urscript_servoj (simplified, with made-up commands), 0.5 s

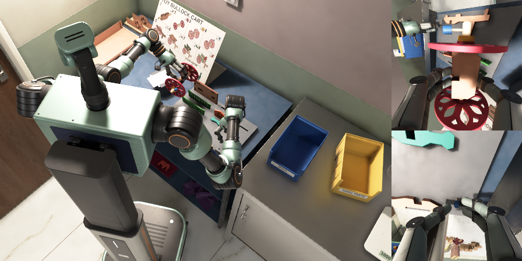R joints -3 28 104 33 -111 112, 358 -354 70, -20 5 -98, -24 -97 0, 19, tips 0 -18 145, 12 17 147, -12 18 147. L joints 54 -17 32 36 -91 -96, 589 -96 194, -23 -68 -70, 23 66 -72, 42, tips 0 44 146, 12 -15 146, -12 -14 146. Torso joints 829. Base. Camera -459 -390 1367, 54 12 -83, 21 -98 0
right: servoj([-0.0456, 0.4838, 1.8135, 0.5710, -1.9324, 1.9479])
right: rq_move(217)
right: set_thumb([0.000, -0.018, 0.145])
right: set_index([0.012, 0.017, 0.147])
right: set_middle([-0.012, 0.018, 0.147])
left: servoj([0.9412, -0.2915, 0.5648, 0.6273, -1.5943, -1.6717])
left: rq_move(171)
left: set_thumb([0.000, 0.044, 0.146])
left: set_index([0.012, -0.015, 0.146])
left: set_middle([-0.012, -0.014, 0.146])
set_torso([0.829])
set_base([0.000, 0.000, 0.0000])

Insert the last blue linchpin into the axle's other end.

right: servoj([-0.0632, 0.4554, 1.7744, 0.5266, -1.8853, 1.9188])
right: set_index([0.012, 0.017, 0.146])
left: servoj([0.9409, -0.2915, 0.5665, 0.6270, -1.5953, -1.6709])
left: rq_move(201)
left: set_thumb([0.000, 0.021, 0.142])
left: set_index([0.012, 0.002, 0.139])
left: set_middle([-0.012, 0.002, 0.139])
set_base([0.000, 0.000, 0.0001])
